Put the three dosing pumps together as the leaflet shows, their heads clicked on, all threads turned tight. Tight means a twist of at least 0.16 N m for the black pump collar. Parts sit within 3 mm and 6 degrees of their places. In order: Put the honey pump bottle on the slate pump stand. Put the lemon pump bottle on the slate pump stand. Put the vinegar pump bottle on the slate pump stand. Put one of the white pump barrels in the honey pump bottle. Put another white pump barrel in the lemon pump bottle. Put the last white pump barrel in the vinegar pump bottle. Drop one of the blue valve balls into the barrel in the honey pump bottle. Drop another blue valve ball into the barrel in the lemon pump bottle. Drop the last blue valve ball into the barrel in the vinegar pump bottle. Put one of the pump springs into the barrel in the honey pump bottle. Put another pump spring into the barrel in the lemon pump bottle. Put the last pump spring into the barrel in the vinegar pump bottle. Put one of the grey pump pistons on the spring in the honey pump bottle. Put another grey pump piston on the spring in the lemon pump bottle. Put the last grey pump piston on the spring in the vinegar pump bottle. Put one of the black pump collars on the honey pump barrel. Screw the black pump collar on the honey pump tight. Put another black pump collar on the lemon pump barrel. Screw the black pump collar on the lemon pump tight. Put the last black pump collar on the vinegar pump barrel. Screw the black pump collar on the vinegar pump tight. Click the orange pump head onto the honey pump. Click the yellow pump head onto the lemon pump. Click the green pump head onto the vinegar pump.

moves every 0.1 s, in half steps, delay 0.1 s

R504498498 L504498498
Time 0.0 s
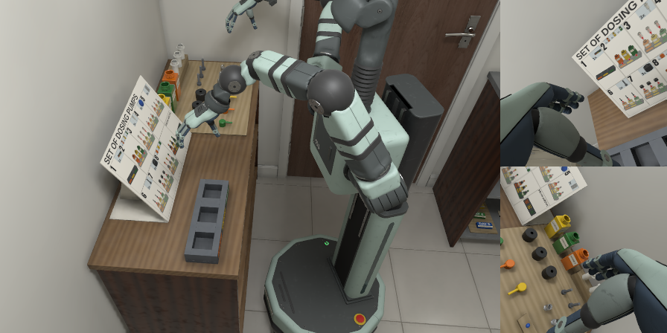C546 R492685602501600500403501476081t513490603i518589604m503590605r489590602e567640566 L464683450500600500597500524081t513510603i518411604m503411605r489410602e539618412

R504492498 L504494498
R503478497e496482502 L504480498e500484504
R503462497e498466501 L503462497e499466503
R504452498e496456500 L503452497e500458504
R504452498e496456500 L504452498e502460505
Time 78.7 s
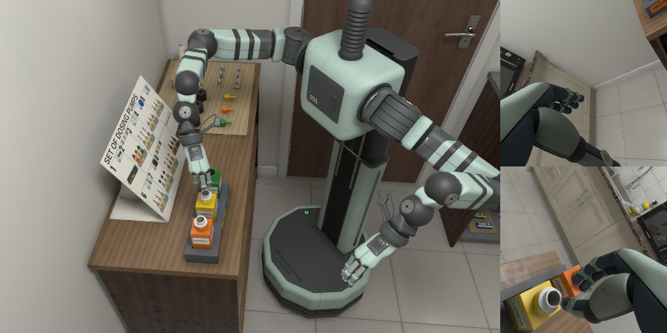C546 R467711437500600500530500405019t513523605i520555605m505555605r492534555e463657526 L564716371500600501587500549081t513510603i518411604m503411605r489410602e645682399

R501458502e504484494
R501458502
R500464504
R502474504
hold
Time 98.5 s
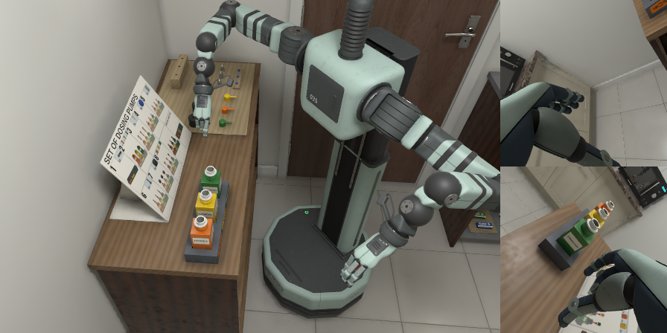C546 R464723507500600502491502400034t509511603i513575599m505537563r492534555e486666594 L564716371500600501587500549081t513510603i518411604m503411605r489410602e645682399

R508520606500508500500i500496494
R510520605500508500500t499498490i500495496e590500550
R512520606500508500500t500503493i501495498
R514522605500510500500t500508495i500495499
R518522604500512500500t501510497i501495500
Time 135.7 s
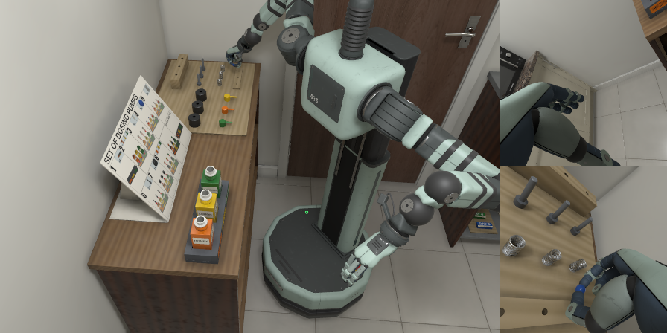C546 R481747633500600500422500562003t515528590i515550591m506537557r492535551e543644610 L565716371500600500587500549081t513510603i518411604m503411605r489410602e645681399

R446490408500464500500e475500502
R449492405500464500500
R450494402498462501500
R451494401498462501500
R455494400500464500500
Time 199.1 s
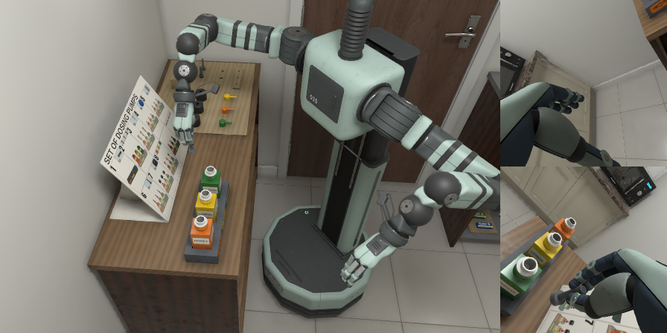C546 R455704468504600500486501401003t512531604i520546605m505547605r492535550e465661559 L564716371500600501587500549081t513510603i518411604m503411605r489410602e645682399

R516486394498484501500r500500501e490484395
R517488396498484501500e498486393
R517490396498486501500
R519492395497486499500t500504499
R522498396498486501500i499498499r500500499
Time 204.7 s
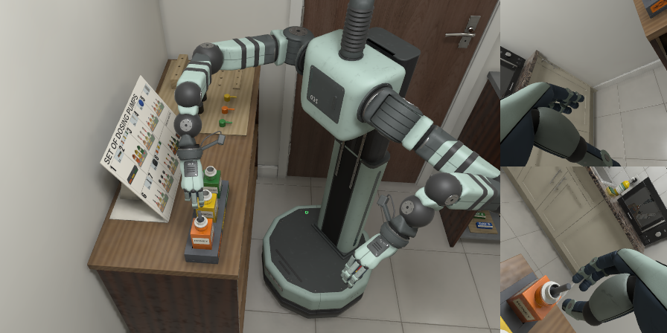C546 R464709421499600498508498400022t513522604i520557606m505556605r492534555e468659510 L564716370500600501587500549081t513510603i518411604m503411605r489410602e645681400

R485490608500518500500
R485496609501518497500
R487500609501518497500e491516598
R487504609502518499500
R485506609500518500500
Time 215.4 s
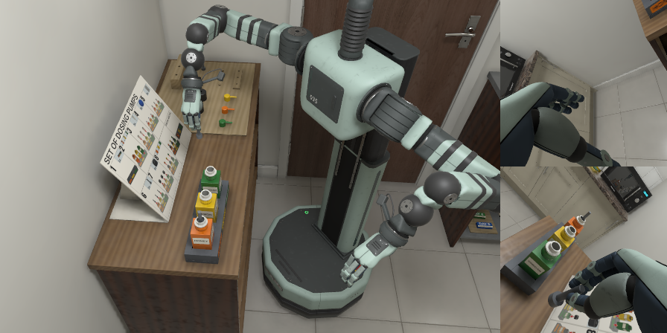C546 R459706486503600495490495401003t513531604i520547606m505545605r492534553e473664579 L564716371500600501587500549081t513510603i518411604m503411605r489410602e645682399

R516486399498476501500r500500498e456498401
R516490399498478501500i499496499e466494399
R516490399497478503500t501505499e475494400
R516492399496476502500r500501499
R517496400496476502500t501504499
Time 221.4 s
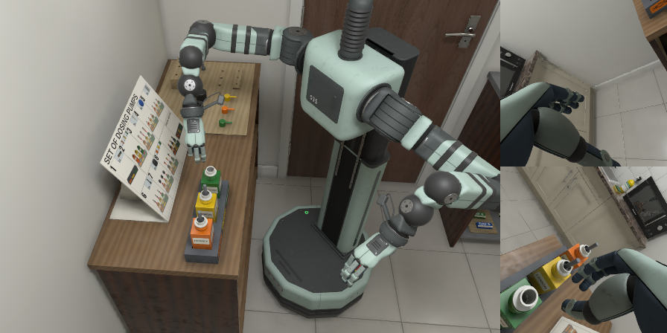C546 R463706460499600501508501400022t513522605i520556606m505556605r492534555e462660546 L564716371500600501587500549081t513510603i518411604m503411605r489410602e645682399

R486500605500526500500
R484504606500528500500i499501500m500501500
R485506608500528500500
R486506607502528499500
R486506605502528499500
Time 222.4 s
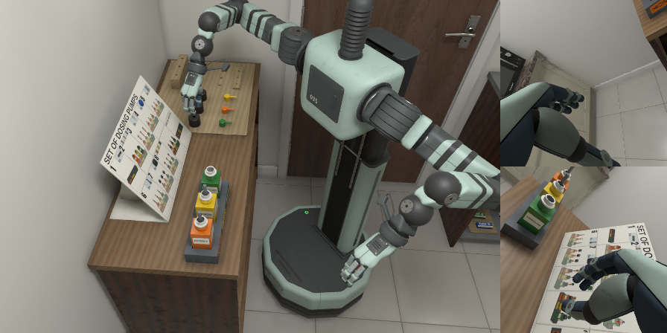C546 R454710518499600500456500410023t513521605i519557606m505557605r492534555e489665598 L564716371500600501587500549081t513510603i518411604m503411605r489410602e645681399

R487512604500528500500e582500547
R490514605500528500500
R491514607500528500500
R490514605500528500500
R492516604500530500500
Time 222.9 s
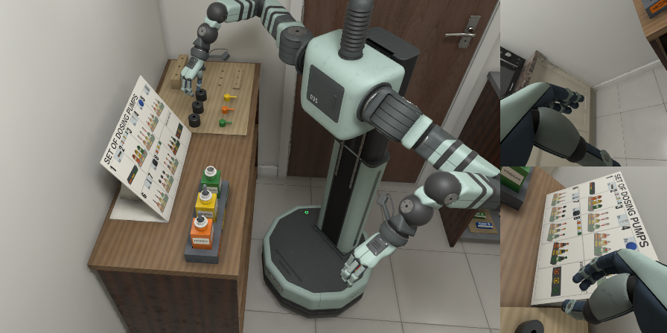C546 R450714547499600500433500425023t513521605i519557606m505557605r492534555e512665610 L564716371500600501587500549081t513510603i518411604m503411605r489410602e645681399

R492516604500530500500
R493516606502528499500
R495518605502528499500
R494518604500530500500
R496518603501530502500
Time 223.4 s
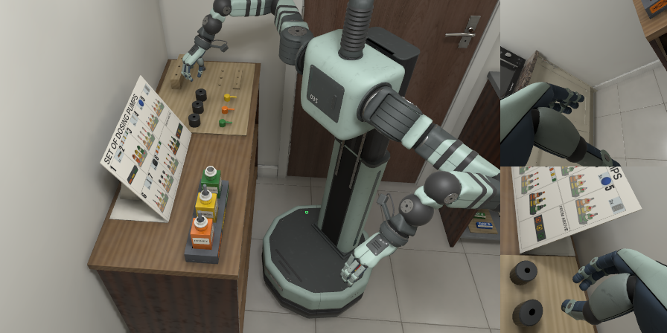C546 R447718575500600500415500447023t513521605i519557606m505557605r492534555e528666613 L564716371500600501587500549081t513510603i518411604m503411605r489410602e645681399

R496518605501530502500
R496520605500530500500
R498520604502528499500
R498520604502528499500
R500522603500530500500
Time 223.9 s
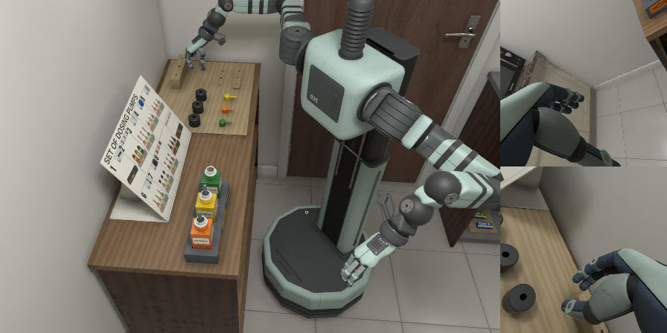C546 R446724604500600500404500472023t513521605i519557606m505557605r492534555e535667614 L564716371500600501587500549081t513510603i518411604m503411605r489410602e645681399

R500524603501530502500
R502526602502530499500
R503526599502530499500
R504528601501530502500
R506532598501530502500
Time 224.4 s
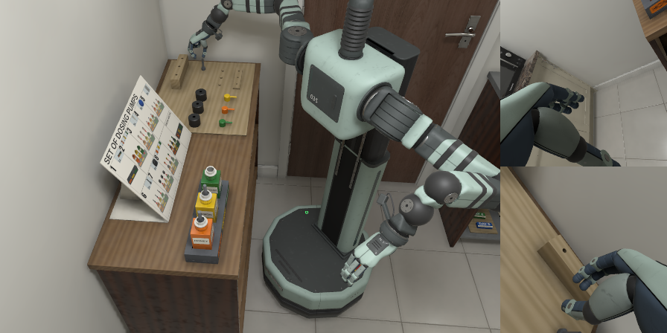C546 R446731633500600500400500501024t513521605i519557606m505557605r492534555e533668614 L564716371500600501587500549081t513510603i518411604m503411605r489410602e645681399

R507536584502528499500
R507536565502524499500
R505532535502514499500
R501526513503506501500
R501514502
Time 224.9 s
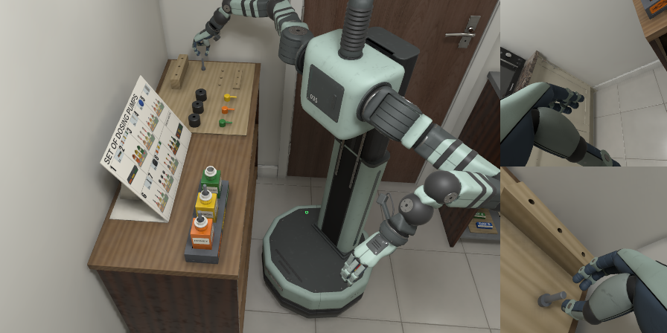C546 R447741650501600500402501521024t513521605i519557606m505557605r492534555e527671613 L564716371500600500587500549081t513510603i518411604m503411605r489410602e645681399

R502502499500502500500
hold
hold
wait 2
R503498497
R502500495
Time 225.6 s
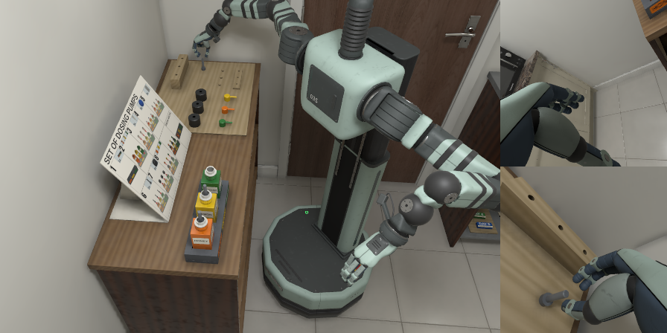C546 R447742650500600501402500522024t513521605i519557606m505557605r492534555e526672613 L564716371500600500587500549081t513510603i518411604m503411605r489410602e645681399

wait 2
R502498499
hold
R502506499
R500522500
R499532498
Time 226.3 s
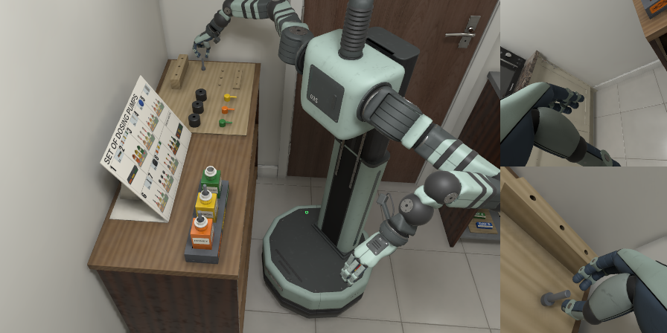C546 R447743650500600501402500522024t513521605i519557606m505557605r492534555e527672613 L564716371500600500587500549081t513510603i518411604m503411605r489410602e645681399

R500532500
R500522500
hold
hold
R502498499
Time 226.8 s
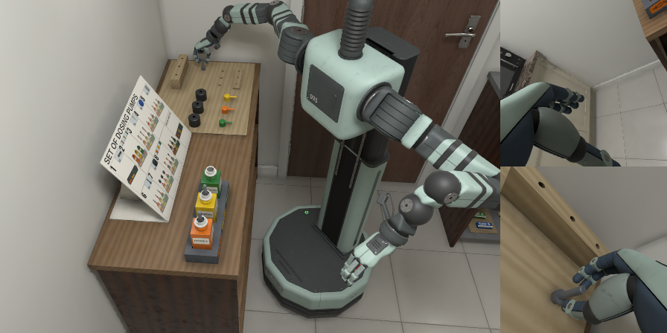C546 R447749650500600500402500522024t513521605i519557606m505557605r492534555e525675613 L564716371500600500587500549081t513510603i518411604m503411605r489410602e645681399

Rt500505500i500495500m500497500
Rt500506500i500494500m500495500
Rt500506499i500493499
Rt500506499i500494499m500495500
Rm500495500
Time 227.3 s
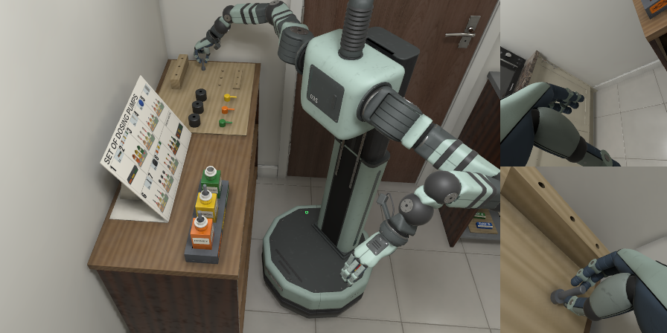C546 R447749650500600501402500522012t513527605i519551605m505553605r492534555e525675613 L564716371500600500587500549081t513510603i518411604m503411605r489410602e645681399

Rt500501500i501500500m500499500
Rt500503499i500498500m500498499r500500499
Rt500499500i500500501m500499500r500500501
Rt500499500i499500500m500499500
Rt500504499i500499499m500498499r500500499
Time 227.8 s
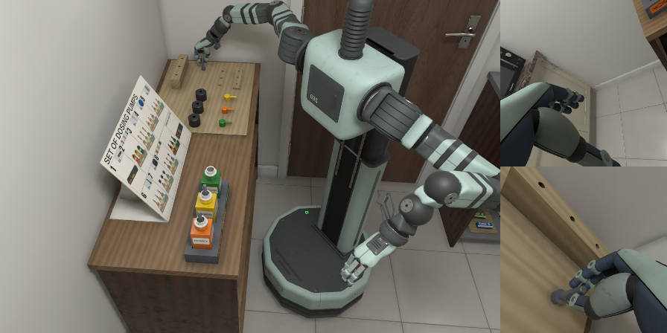C546 R447749650500600501402500522006t513530604i520548606m505549605r492534555e525675613 L564716371500600500587500549081t513510603i518411604m503411605r489410602e645681399

R502494499i500498499m500498499r500500497
R502488499
R500484500r500500498
R499482498m500498499r500500498
R501486497r500500498
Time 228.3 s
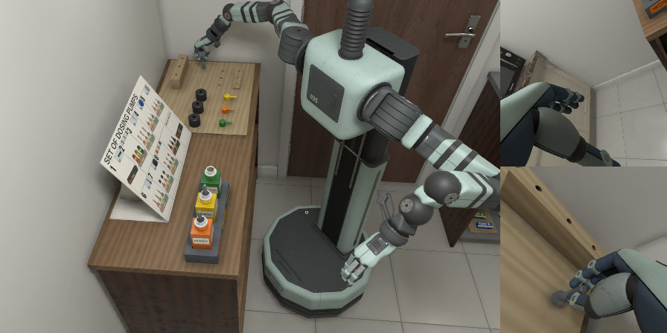C546 R447747650500600501402500522004t513532604i520548605m505549605r492534553e526674613 L564716371500600500587500549081t513510603i518411604m503411605r489410602e645681399

R502492499r500500498
Rr500501498
hold
hold
R501486497500498500500
R501472488500494500500
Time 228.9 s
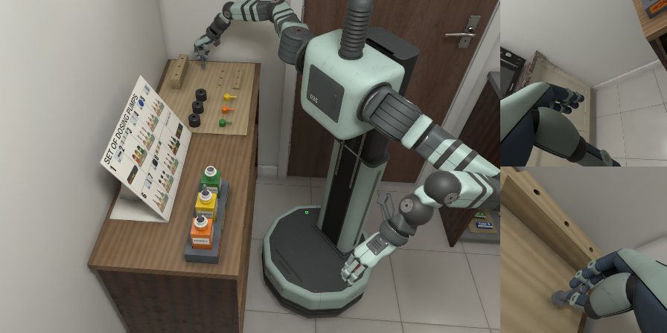C546 R447745650500600501402500522004t513532604i520547605m505548604r492535550e526673613 L564716371500600500587500549081t513510603i518411604m503411605r489410602e645681399

R502460464500484500500i499498499
R502452436500476500500e532482503
R503454413500470500500e535488504
R502460401497466499500i500499500
R503466398497466499500
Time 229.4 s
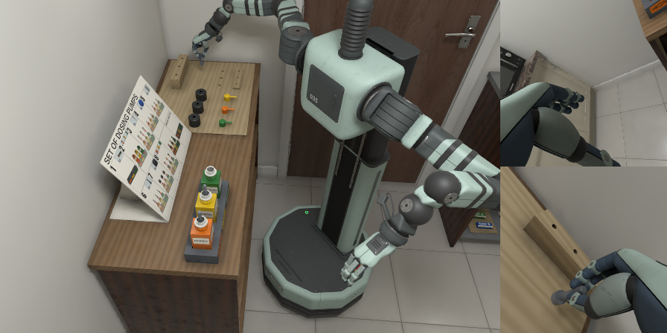C546 R447735637500600501400500505004t513532604i519547605m505548604r492535550e533669614 L564716371500600500587500549081t513510603i518411604m503411605r489410602e645681399

R502470396499466498500
R504472395500466500500
R504472397498466501500
R506474396497466499500
R505474395497466499500
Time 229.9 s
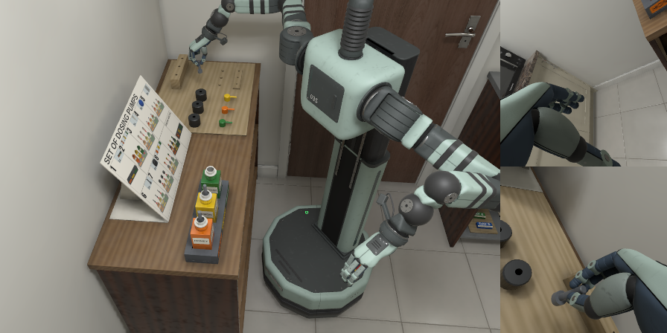C546 R448727609500600501404501472004t513532604i520547605m505548604r492535550e537666614 L564716371500600500587500549081t513510603i518411604m503411605r489410602e645681399

R505476395497464499500
R506476396497464499500
R508476396499466498500
R508476396498466501500
R508478396498464501500
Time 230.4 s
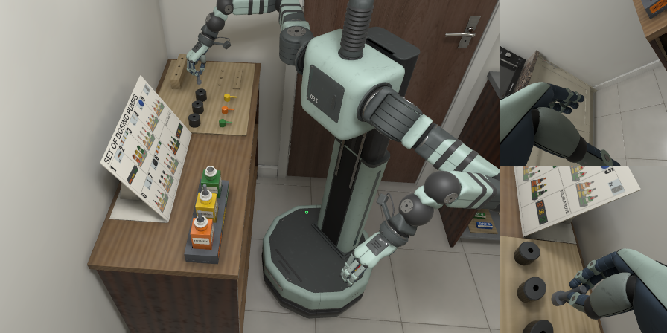C546 R450720580501600500418501443004t513532604i520547605m505548604r492535550e532664614 L564716371500600500587500549081t513510603i518411604m503411605r489410602e645681399

R511478397497464499500i500498499m500498500
R511478397499466498500
R510478395497466499500
R513478396497466499500
R513478396498466501500
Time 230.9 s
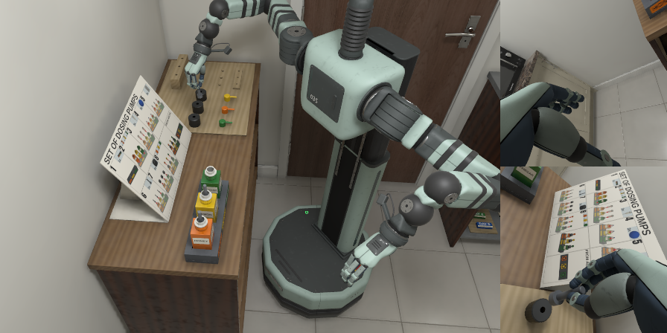C546 R453714551502600499442501419004t513532604i520547605m505548605r492535550e518664612 L564716371500600500587500549081t513510603i518411604m503411605r489410602e645681399

R514478395498464501500
R515478397499464498500
R515480397499466498500
R517480396498466501500
R517480396498466501500
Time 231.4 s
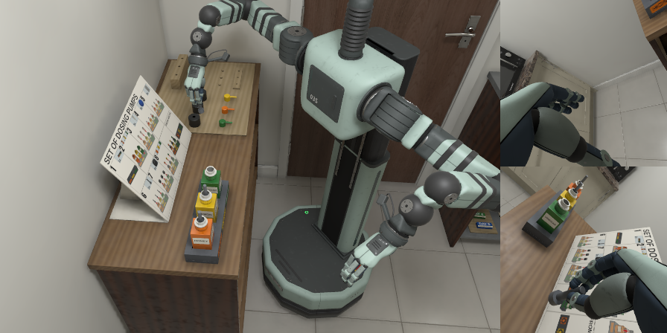C546 R457709522503600500472500404004t513532604i520547604m505548605r492535550e495665602 L564716371500600501587500549081t513510603i518411604m503411605r489410602e645681399

R518480398497468499500
R520484397497468499500
R520484397498466501500
R520486397498466501500e437496403
R522488398498468501500e445498402
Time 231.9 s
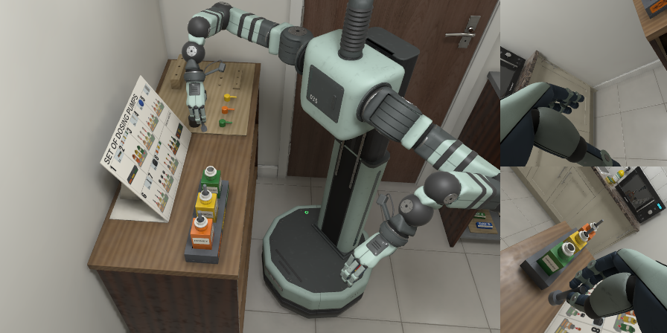C546 R462704493503600499504499400004t513532604i520547604m505548605r492535550e474663581 L564716371500600501587500549081t513510603i518411604m503411605r489410602e645681399

R524492397498468501500e455494395
R523496400498468501500
R520510417497470499500
R515520436498476501500
R509526465498486501500
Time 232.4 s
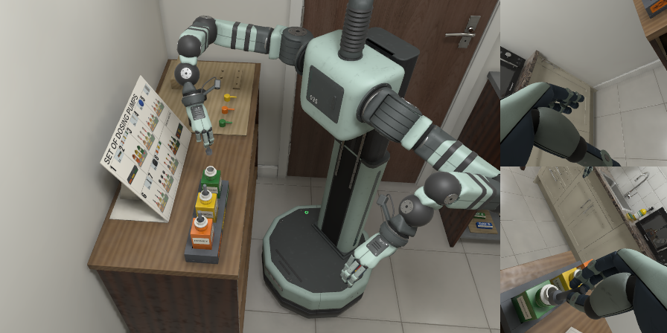C546 R468704466504600499534498406004t513532604i520547604m505548605r492535550e463661553 L564716370500600501587500549081t513510603i518411604m503411605r489410602e645682399

R503524492498494501500
R502514504
hold
hold
hold
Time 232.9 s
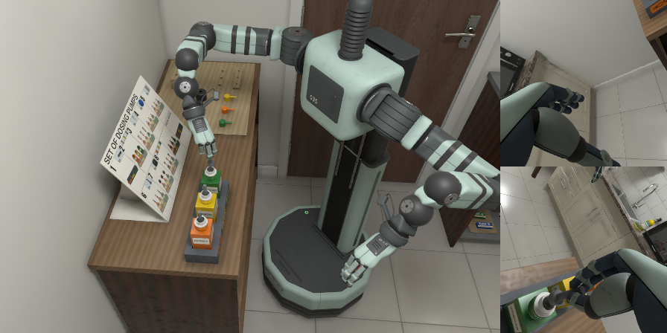C546 R469708461504600499541497409004t513532604i520547604m505548605r492535550e462663548 L564716371500600501587500549081t513510603i518411604m503411605r489410602e645682399

hold
hold
R500500504
R499500507
hold
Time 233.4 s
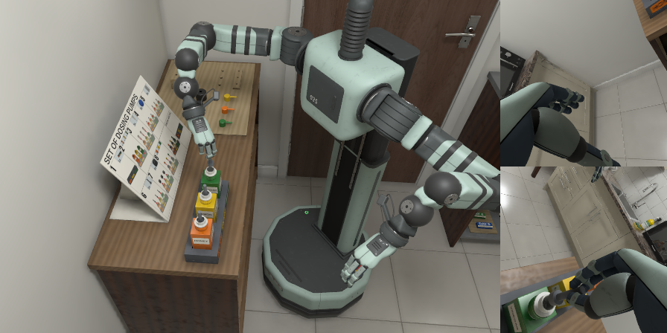C546 R469709461503600499540497409004t513532604i520547604m505548605r492535550e462663548 L564716371500600501587500549081t513510603i518411604m503411605r489410602e645682399

R502498504t501503499i499499500m500497498
hold
hold
R501504502495500504500
R501512502493500508500
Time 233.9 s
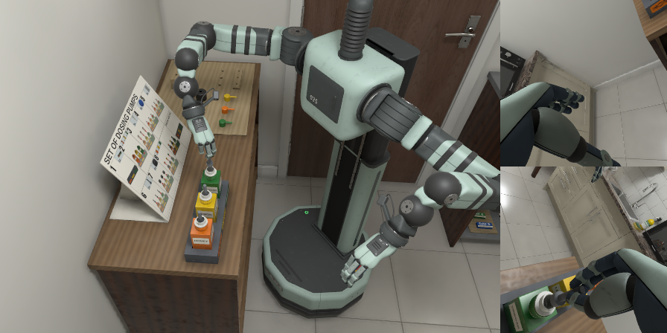C546 R469709461503600498540497409004t514531604i519547605m505547604r492535550e462663548 L564716370500600501587500549081t513510603i518411604m503411605r489410602e645682399

R502520504493500508500m500499500
R502524504494500505500
R503524503495500502500e501524508
R502522504
hold
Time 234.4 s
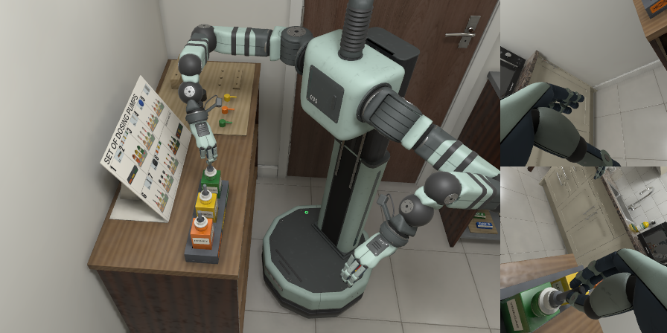C546 R469715461499600492541494409004t514531604i519547605m505548605r492535550e463667552 L564716371500600501587500549081t513510603i518411604m503411605r489410602e645681399

R501502502
hold
hold
R501504502
R501512502
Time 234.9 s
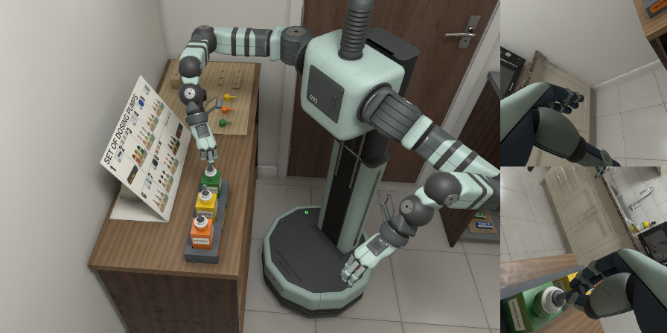C546 R469716461498600492541494409004t514531604i519547605m505548605r492535550e463668552 L564716371500600501587500549081t513510603i518411604m503411605r489410602e645681399

R501514502t499503499
R502512504
R502508504t500501500i500499500m500499500
Rt501500500i500501500m500501500
Rt501499500
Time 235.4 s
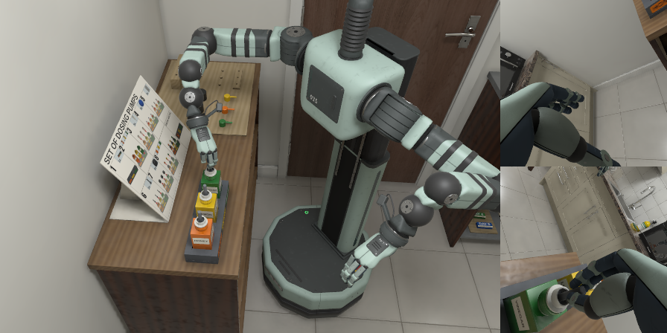C546 R469719461498600492541493409004t513531604i519547605m505548605r492535550e463669552 L564716371500600501587500549081t513510603i518411604m503411605r489410602e645681399

Rt500499500i500502500m500501500
Rt500498500m500502500
Rt500496500i500503500m500504500
Rt500493500i500507500m500507500r500499502
Rt499494500r500499504
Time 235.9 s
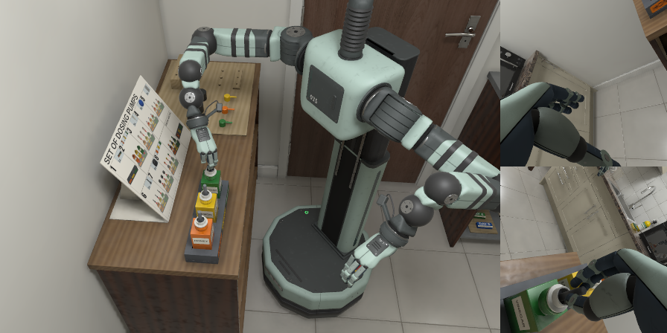C546 R469719461498600492541494409010t514528604i519550605m505551605r492535550e463669552 L564716371500600501587500549081t513510603i518411604m503411605r489410602e645681399

Rr500499504
Rr500500504
Rt500499500i501501500
R501496502
R501488502
R501478502
